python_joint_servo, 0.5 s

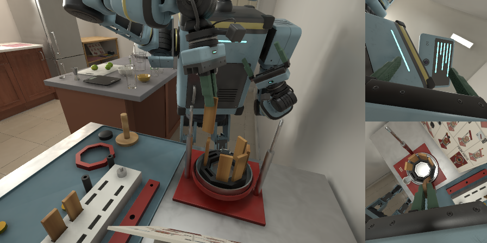R joints 130 36 -104 106 108 -72 18, 460 -113 1168, 18 21 -96, 76 -65 0, 7. L joints -2 12 -10 140 -32 62 -137, 193 113 1234, -18 -58 79, 57 59 56, 110. Torso joints 501. Base. Camera 850 -213 1337, -86 7 -50, 7 100 3
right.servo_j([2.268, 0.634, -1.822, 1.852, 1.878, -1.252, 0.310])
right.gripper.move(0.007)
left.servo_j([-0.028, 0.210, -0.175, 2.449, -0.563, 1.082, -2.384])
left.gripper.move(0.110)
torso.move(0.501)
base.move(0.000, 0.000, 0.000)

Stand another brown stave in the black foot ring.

right.servo_j([2.134, 0.498, -1.840, 1.891, 1.799, -1.112, 0.155])
right.gripper.move(0.000)
left.servo_j([-0.027, 0.210, -0.176, 2.450, -0.564, 1.081, -2.383])
